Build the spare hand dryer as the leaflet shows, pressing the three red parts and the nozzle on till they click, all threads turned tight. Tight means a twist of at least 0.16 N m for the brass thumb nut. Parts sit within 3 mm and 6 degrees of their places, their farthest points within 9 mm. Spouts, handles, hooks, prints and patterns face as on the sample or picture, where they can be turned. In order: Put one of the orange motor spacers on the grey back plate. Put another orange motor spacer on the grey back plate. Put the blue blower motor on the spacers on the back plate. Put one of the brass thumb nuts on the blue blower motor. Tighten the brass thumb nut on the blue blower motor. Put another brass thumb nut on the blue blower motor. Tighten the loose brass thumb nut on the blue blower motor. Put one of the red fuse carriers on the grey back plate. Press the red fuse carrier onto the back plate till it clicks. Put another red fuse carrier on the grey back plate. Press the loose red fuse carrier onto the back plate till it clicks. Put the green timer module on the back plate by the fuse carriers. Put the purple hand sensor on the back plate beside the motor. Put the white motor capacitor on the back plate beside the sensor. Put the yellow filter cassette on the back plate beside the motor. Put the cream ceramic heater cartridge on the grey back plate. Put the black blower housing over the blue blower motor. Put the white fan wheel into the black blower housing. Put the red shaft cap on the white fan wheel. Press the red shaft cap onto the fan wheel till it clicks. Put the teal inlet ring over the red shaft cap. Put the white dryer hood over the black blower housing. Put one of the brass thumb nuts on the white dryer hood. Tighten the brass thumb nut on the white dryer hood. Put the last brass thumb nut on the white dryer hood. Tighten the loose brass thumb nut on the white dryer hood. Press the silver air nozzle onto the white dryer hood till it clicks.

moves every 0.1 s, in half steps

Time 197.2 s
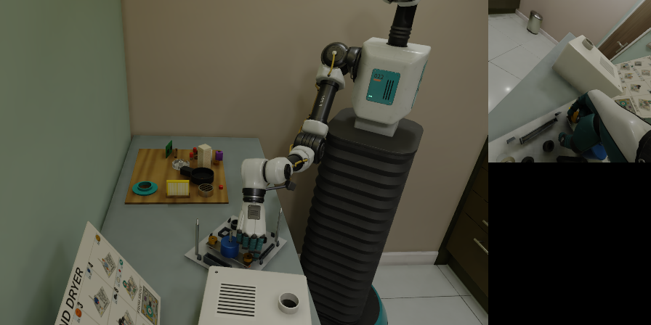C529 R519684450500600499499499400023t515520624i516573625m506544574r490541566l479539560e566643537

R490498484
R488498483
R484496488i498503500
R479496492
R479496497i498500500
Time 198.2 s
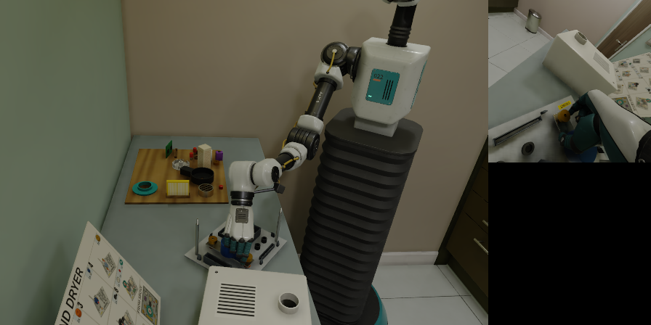C529 R512684446500600500499500400023t515520624i514574626m506544574r490541566l479539560e560637532

R545496493
R538498498
hold
R502496501
hold
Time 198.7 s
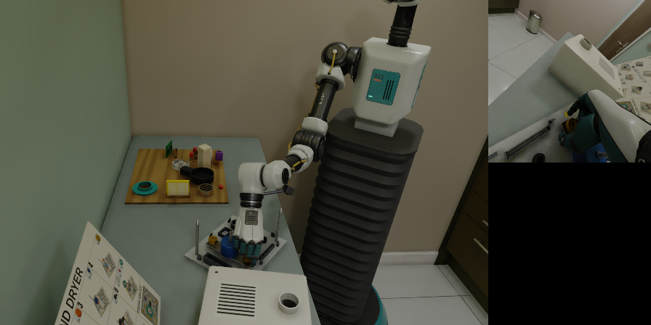C529 R518684445500600500499500400023t515520624i515573626m506544574r490541566l479539560e564639532

hold
hold
hold
R504498500
R504498500
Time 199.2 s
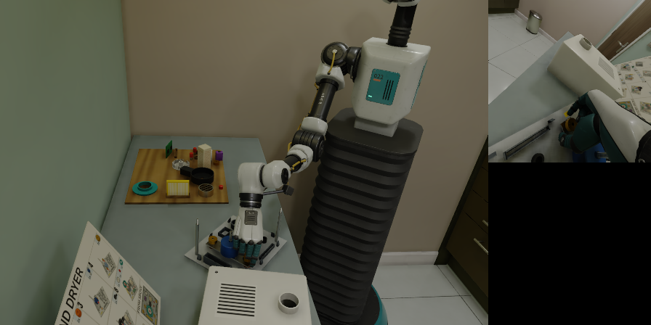C529 R518684445500600500499500400023t515520624i515573626m506544574r490541566l479539560e564638532

hold
hold
R515496520
R523494540
R515496538
R496496518
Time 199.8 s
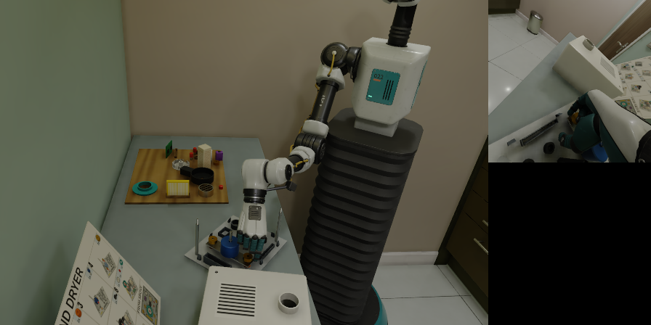C529 R520684450500600499499499400023t515520624i515573626m506544574r490541566l479539560e567643537

R487498499
R489498486
R488496483i499501500
R485496484i499503500
R480496491
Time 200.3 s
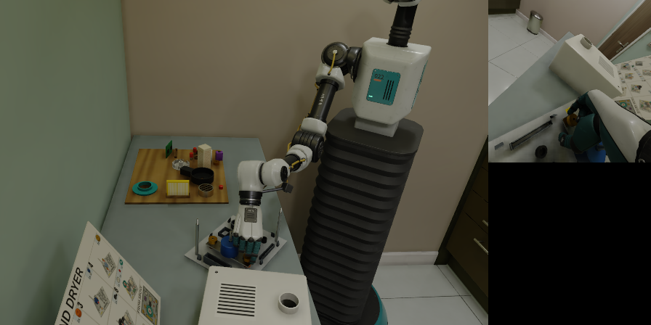C529 R517684447500600500499500400023t515520624i516574626m506544574r490541566l479539560e564640534

R480496495i499501500
R481496502
R482496505i499498499
R486496496
R493496486
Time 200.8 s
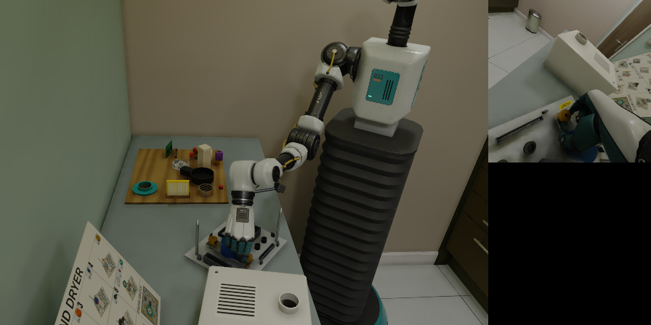C529 R512684446500600500499500400023t515520624i514574625m506544574r490541566l479539560e560638533

R510496483i500498500
R524496487
R524498496
hold
R504496502
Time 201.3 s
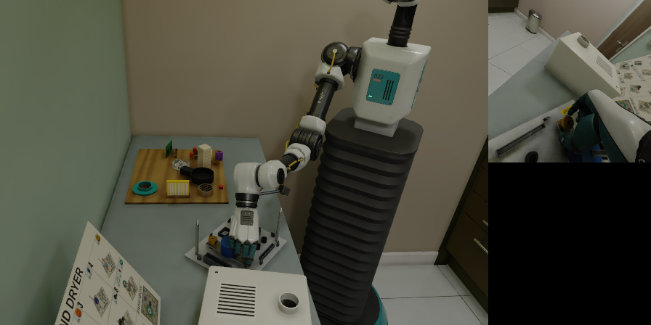C529 R515684444500600500499500400023t515520624i514573625m506544574r490541566l479539560e562637531

hold
hold
hold
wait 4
R518496504
R531494510
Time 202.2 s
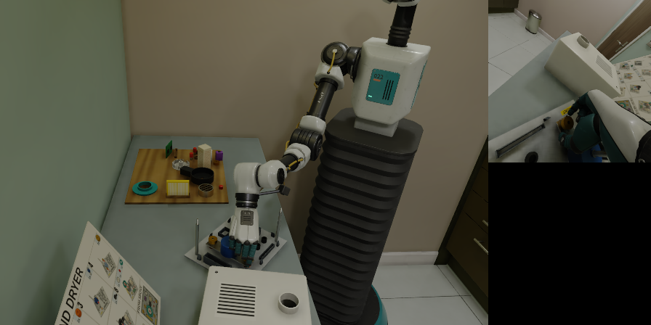C529 R516684444500600500499500400023t515520624i514573625m506544574r490541566l479539560e562637531

R536496523501500498500
R525496536
R507498532
R492498518
R486496498
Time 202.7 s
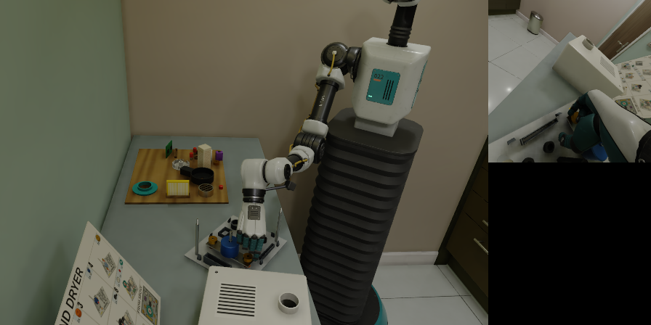C529 R520684450501600500499500400023t515520624i515573625m506544574r490541566l479539560e566643537

R491496487
R488496483i500501500
R484496486i499502501
R480496491i499502501
R480496495
